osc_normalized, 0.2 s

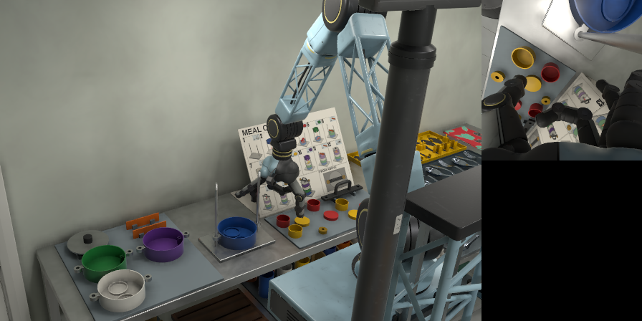R 644 -158 81, 6 -1 -100, 87 49 5, 135, tips 0 -80 176, 30 123 159, 0 79 178, -30 -26 119. Base. Camera -506 774 972, 74 -50 -45, -56 -83 2

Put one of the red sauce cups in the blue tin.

[0.000, 0.000, 0.000, 0.000, 0.000, 0.000, -0.14, 0.000, 0.214, 0.021, 0.000, 0.000, 0.000, 0.000, -0.125, 0.019, 0.000, 0.000, 0.000, 0.000, 0.000, 0.000]
